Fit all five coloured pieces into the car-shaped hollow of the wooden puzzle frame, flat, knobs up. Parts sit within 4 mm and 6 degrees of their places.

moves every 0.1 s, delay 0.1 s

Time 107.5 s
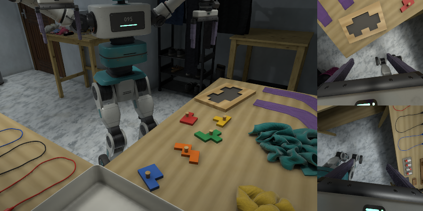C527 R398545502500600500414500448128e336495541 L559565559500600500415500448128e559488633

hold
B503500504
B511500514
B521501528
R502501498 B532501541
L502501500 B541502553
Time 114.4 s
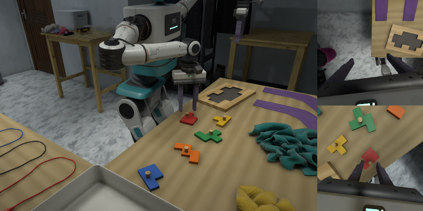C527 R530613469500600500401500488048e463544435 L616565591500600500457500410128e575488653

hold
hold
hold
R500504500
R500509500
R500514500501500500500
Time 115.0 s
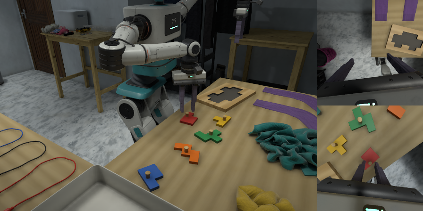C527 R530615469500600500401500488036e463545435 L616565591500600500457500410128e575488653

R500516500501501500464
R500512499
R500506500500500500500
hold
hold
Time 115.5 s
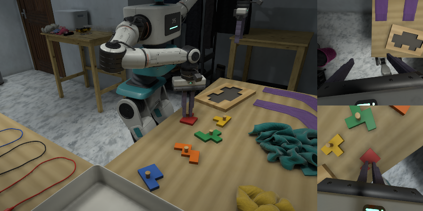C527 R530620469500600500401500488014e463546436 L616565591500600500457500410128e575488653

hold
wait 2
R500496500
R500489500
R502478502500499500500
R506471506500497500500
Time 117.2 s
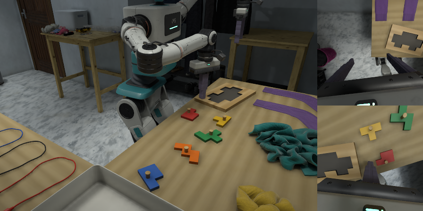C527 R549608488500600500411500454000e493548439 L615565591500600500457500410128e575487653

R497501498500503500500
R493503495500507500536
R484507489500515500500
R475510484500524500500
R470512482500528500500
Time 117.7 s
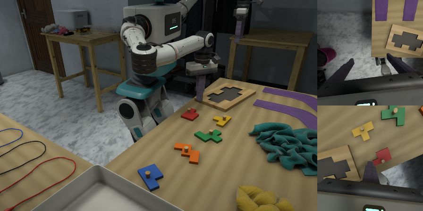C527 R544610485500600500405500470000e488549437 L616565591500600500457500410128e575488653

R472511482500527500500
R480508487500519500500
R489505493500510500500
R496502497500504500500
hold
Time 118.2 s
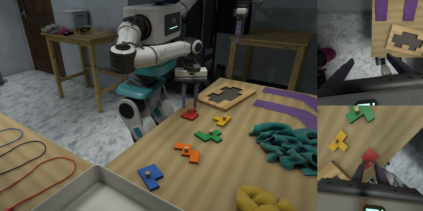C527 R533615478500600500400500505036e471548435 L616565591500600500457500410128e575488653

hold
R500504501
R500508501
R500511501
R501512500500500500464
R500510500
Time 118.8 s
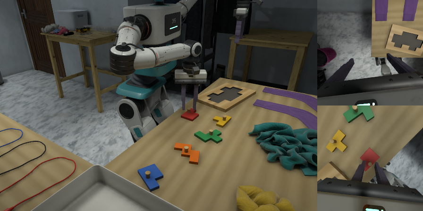C527 R533618478500600500400500505036e471549436 L616565591500600500457500410128e575488653

R500506500
hold
hold
hold
hold
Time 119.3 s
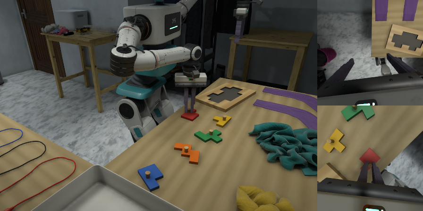C527 R533620478500600500400500505014e471550436 L616565591500600500457500410128e575487653

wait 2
R500495500
R500489501
R502478502500499500500
R506471506500496500500
R516476515500490501500
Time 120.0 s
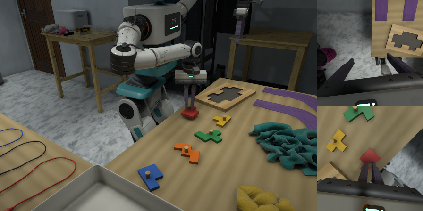C527 R534613479500600500400500504014e473548435 L616565591500600500457500410128e575487653

R526485524500484501500
R536493533500478500500e558504512
R542498540500473499500e563503518
R545500543500472499500
R546500543501472499500
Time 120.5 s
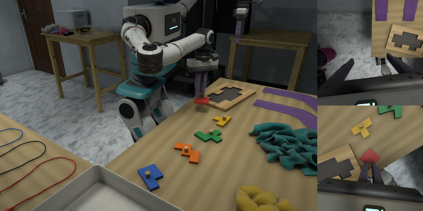C527 R549608493499600500404499471014e497549440 L616565591500600500457500410128e575487653

R545500543501471499500
R545501543500471499500
R546500543500472499500
R546500543501472499500
R546500543501472499500
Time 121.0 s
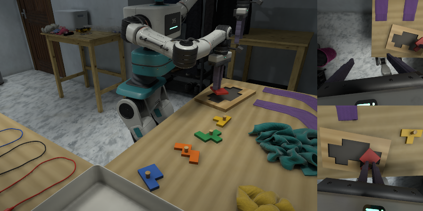C527 R576608519499600500437499423014e531549464 L616565591500600500457500410128e575487653

R545501541501472499500
R539502536500476498500
R532504529500481498500
R521507518501487498500
R510511508501494499500
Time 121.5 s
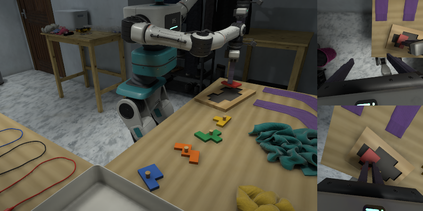C527 R596609538499600500476499403014e543546486 L616565591500600500457500410128e575487653

R504513502501498499500
R502513500
R500511499500500500500
R500509499
R500506499
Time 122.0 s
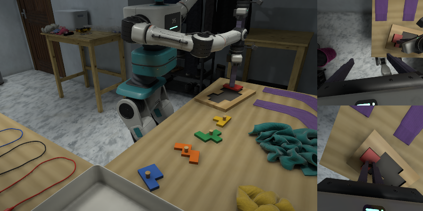C527 R598615539500600500479500402014e543549487 L616565591500600500457500410128e575488653

R500504500
hold
hold
hold
R500502500
R501504501
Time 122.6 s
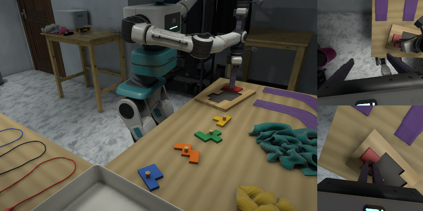C527 R598617539500600500479500402014e543549487 L616565591500600500457500410128e575488653

R501504501
R501504501500500500511
hold
hold
hold
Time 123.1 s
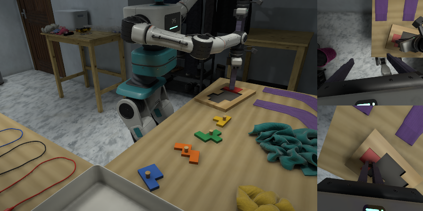C527 R598618539500600500479500402021e543550488 L615565591500600500457500410128e575488653

hold
hold
R500497500
R500493500
R500487500
R499483498500501500511
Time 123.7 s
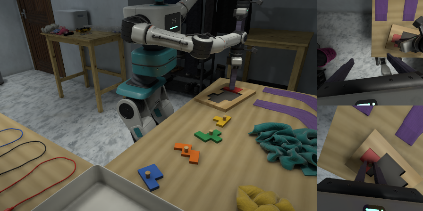C527 R598617540500600500479500402025e543550488 L616565591500600500457500410128e575488653

R495486491500505500500
R490492482500510500500
R482497468500517500500
R475499456500523500500
R471500449500527501500e470509453
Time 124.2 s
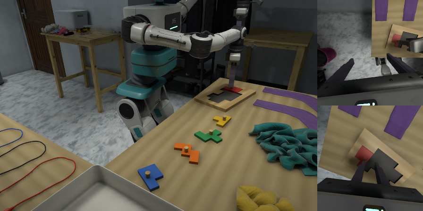C527 R592611529500600500460500408036e537548473 L616565591500600500457500410128e575488653

R469500447500528501500e465508454
R469500446500529501500
R468500445500529501500
R468500445500529501500
R469500445500529501500
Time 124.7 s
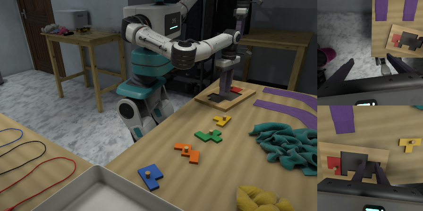C527 R575611500501600501419501442036e515550450 L616565591500600500457500410128e575487653

R469501445500529501500
R469501445499529501500
R468500445499529501500
R469499446500529500500
R469500446500529500500
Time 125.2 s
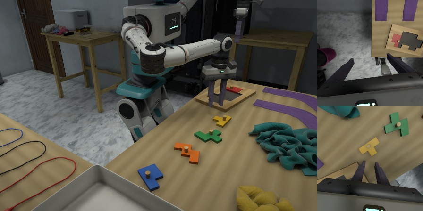C527 R560611473500600500401500488036e492549439 L616565591500600500457500410128e575487653

R469501445500529501500
R469500445500529501500
R469500446500529501500
R469500445499529500500
R469502445499529500500
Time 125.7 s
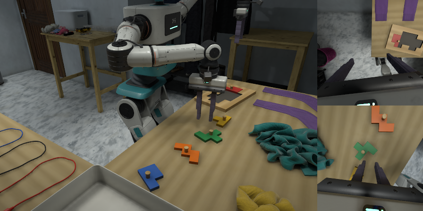C527 R541611440500600501412500547036e464544435 L616565591500600500457500410128e575487653

R469504446500529500500
R470505448500528501500
R474506454499524501500
R479506463499519500500
R487504477499512500500
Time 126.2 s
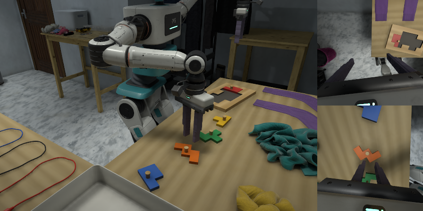C527 R526613415500600501443499582036e455542436 L616565591500600500457500410128e575487653

R494502489499506500500
R498501496
hold
hold
hold
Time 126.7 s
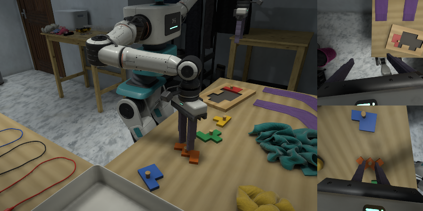C527 R522615408500600500453500588036e453541437 L616565591500600500457500410128e575487653

R501503500
R501507500
R500511500
R500513500500500500464
R500510500
R500505500
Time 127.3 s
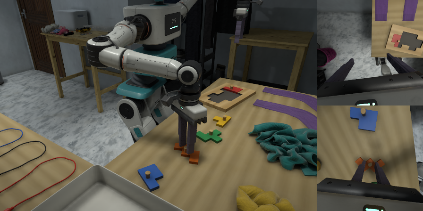C527 R522620408500600500453500588036e454542437 L616565591500600500457500410128e575487653

R500502500
hold
hold
hold
hold
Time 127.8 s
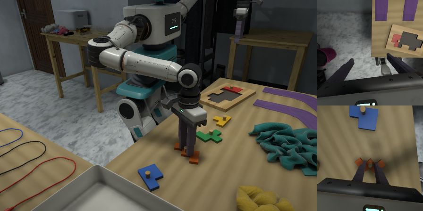C527 R522620408500600500453500588015e454543437 L616565591500600500457500410128e575487653

hold
R500495500
R500488500
R501478503500498500500
R504471508500495500500
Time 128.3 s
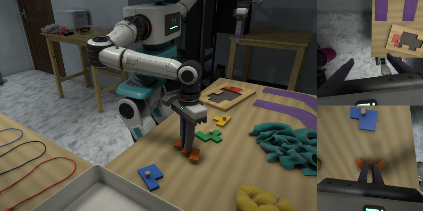C527 R523615408500600500452500588014e453542437 L616565591500600500457500410128e575487653

R509475519500487500500
R515485532500478500500
R520494545500469501500e510498497
R524498553501463501500e515501497
R526499556501461500500
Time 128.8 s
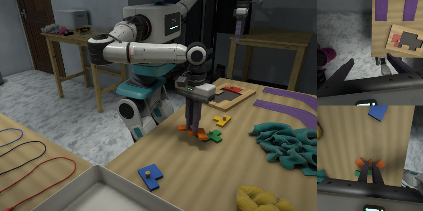C527 R531608427500600499418500557014e457541436 L616565591500600500457500410128e575488653

R526501557501461500500
R525500557501460500500
R525500557501460500500
R526500557501460500500
R526500557501461500500
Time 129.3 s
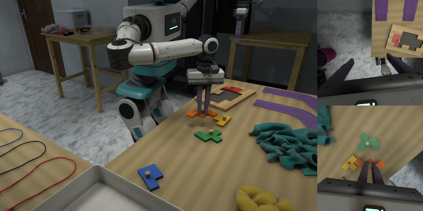C527 R546608459500600500401500485014e474546435 L616565591500600500457500410128e575488653

R526500557500461500500
R526500556500461500500e550505511
R526500557501460500500e551503515
R525500557501460500500
R525501556501461500500
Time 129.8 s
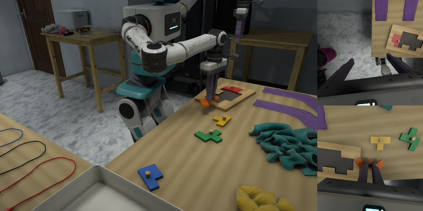C527 R558608487499600500433499426014e497548440 L616565591500600500457500410128e575487653

R525500554501462499500
R522501548501467499500
R517503539501474499500
R511507524500483499500
R506511511500491499500
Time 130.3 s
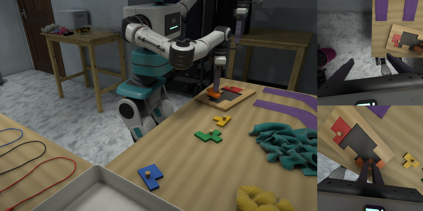C527 R570609512500600500487500401014e521550454 L616565591500600500457500410128e575487653

R502513504
R500513501
R500510500
R500508499
R500506500
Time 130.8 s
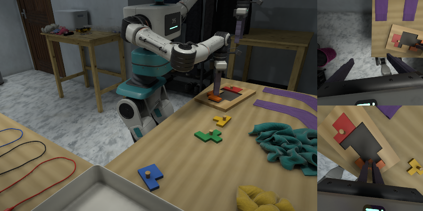C527 R571615514500600500492500400014e522553456 L616565591500600500457500410128e575487653

R500504500
hold
hold
hold
R499502500
R499504500
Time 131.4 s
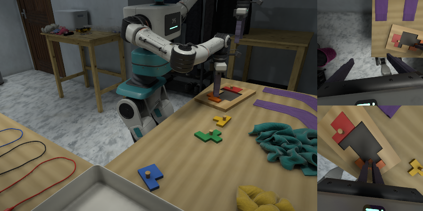C527 R571617514500600500492500400014e522553456 L616565591500600500457500410128e575487653

R499505500
R499504500500500501511
hold
hold
hold
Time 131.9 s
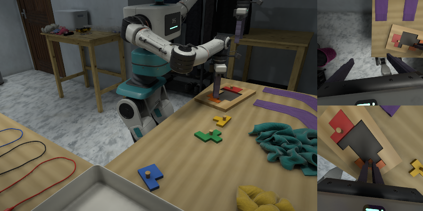C527 R570618514499600500492500400016e522554456 L616565591500600500457500410128e575487653

hold
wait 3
R500497500
R500494500
R500488499
R500483497500501500511
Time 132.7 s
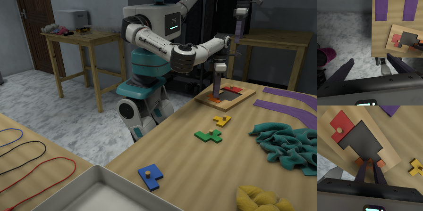C527 R570617514499600500492500400025e522554456 L616565591500600500457500410128e575487653

R498485490500503500500
R494491480500506500500
R490497465500511500500
R488499452500515500500
R486500444500518500500
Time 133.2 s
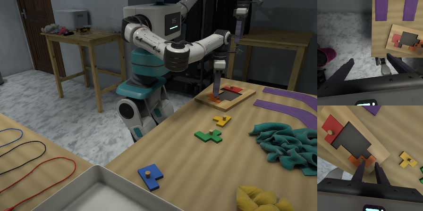C527 R566611499500600500476500403036e512550448 L616565591500600500457500410128e575488653

R484500441500519500500
R483501439500519500500
R483500439500519500500
R484501439499519501500
R484501439499519501500
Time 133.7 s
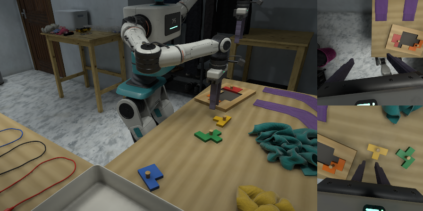C527 R557611466500600501443501418036e488548437 L615565591500600500457500410128e575488653

R484503440499519500500
R484506442499518500500
R487507449500516500500
R490506459500513500500
R493504474499508500500
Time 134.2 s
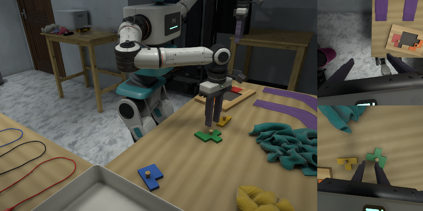C527 R550614439500600501422501438036e476546435 L616565591500600500457500410128e575488653

R496502487499504500500
R499501495
R500500499
hold
hold
R500504501
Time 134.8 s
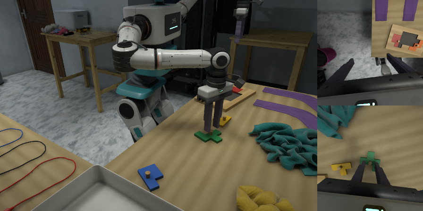C527 R549615433500600500418500442036e473546435 L616565591500600500457500410128e575487653

R500508501
R500511500
R501512500500500500464
R501509500
R500505500
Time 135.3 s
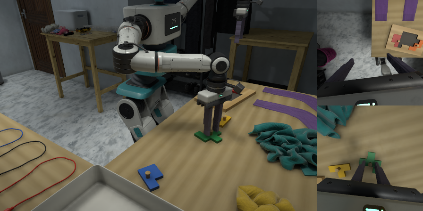C527 R549620434500600500418500442036e474547435 L616565591500600500457500410128e575487653

hold
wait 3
R500500500
hold
hold
R500495500
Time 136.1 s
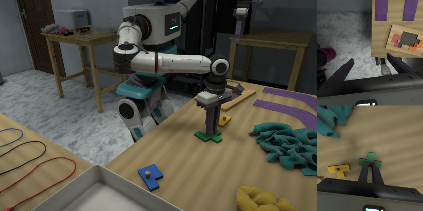C527 R549620434500600500418500442014e474548435 L616565591500600500457500410128e575487653

R500489500
R502478503500502500500
R503471508500504500500
R508475520500510500500
R513485532500516501500e517497501
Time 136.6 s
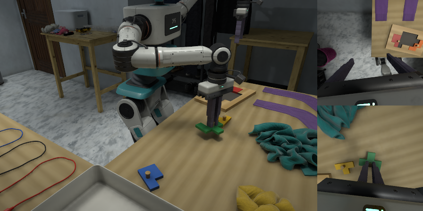C527 R550610436500600500416500446014e474546435 L616565591500600500457500410128e575487653

R518494544500522501500e523499502
R521499552500526500500
R523500556500529500500
R523500556500529500500
R523500556501529500500
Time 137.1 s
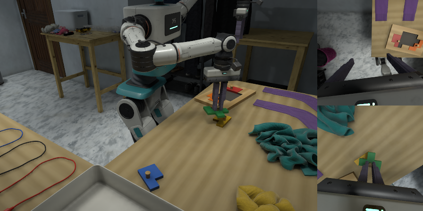C527 R562608465499600499400499495014e493547438 L616565591500600500457500410128e575487653

R523500556501530499500
R523500556500530499500
R523500556500529500500
R523500556501529500500
R522500554500528499500
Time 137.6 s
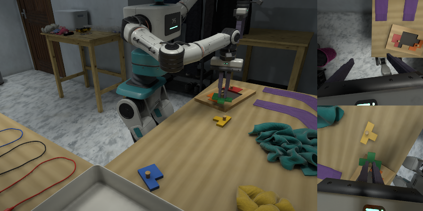C527 R573608493499600500410499543014e511550447 L616565591500600500457500410128e575487653

R519502547500525499500
R515503538501520499500
R510507524501513499500
R505510512500506499500
R502512504500502500500
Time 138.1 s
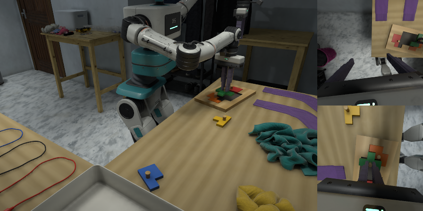C527 R582611513500600500431500572014e528553462 L616565591500600500457500410128e575487653

R500513500
R500511500
R500508500
R500506500
R500504499
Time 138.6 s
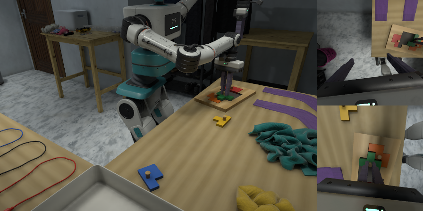C527 R582616514500600500431500573014e527556463 L616565591500600500457500410128e575488653

hold
R500500500
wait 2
R499502500
R499504500
R498504499
